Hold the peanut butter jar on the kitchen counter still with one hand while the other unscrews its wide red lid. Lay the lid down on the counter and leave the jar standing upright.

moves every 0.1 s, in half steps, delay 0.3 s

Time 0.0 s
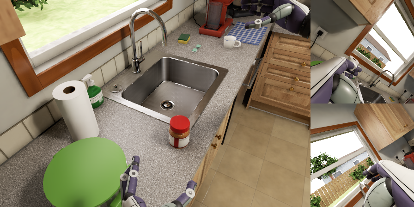C541 R559549397403517518513472595093t515490622i521603619m504605623r487605619l472601598e646605404 L499591304540513591591511459093t515510622i521397619m504395623r487394619l472399598e521642191

hold
R495508498493500495500 L511504503
R484522495483500487500 L526514510499498498500
R472538491474502478500 L538528522496494498500
R461552488466502469500e429480504 L548540532496492498500
R454560484463504463500e433464499 L550552543496492498500
R452562484464506461500e448452497 L548562553496492498500
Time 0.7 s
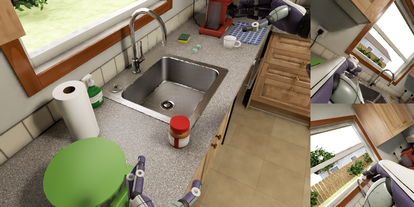C541 R557553396405525517512479597093t515490622i521603619m504605623r487605619l472601598e642604405 L503593305538513591591510460093t515510622i521397619m504395623r487394619l472398598e521643191

R451564482466508460500e462440494 L541568560496492498500e507540540
R449564483467510459500e474428490 L532570565496492498500e530572573
R448566481469514458500e472418483 L525570564496492498500e545588592
R444576481471516452500e458416475 L517574571496492498500e547572579
